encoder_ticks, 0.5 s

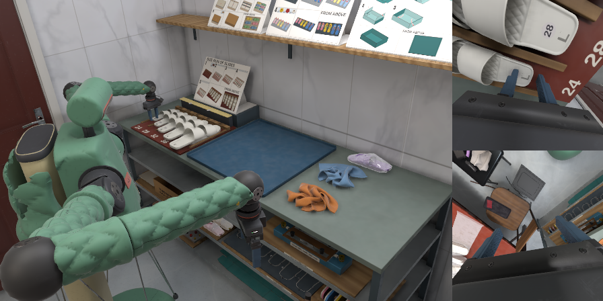R joints 21 114 -16 125 113 -83 26, 491 -552 275, 0 0 -100, 0 100 0, 110. L joints 71 114 -89 83 -80 76 -86, 288 1036 41, -2 -1 -100, -82 -58 2, 38. Torso joints 591. Base. Camera 296 -1325 1043, 17 86 -49, 97 -23 -8
2292,3346,1867,3471,3329,1104,2343,110,2861,3341,1030,2996,1133,2909,1066,38,591,0,0,2048

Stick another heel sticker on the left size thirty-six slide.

2293,3346,1867,3472,3329,1104,2343,110,2861,3329,1041,2979,1129,2908,997,38,591,0,0,2048
